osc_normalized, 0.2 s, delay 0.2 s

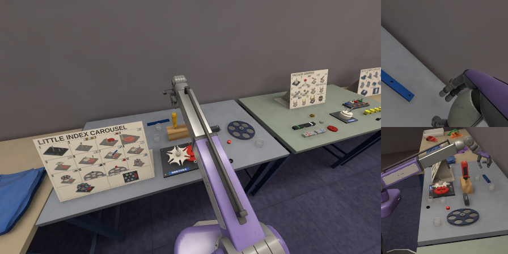R 820 218 156, -4 -1 -100, 96 28 -4, 37, tips 15 22 122, 24 74 123, 6 74 123, -9 31 78, -18 32 70. Base. Camera 40 166 644, 74 -6 -67, -8 -100 0

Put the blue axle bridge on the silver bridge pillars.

[0.000, 0.000, 0.000, 0.000, 0.000, 0.000, 0.20, 0.000, 0.000, 0.000, 0.000, 0.000, 0.000, 0.000, 0.000, 0.000, 0.000, 0.000, 0.000, 0.000, 0.000, 0.000, 0.006, 0.263, 0.000]
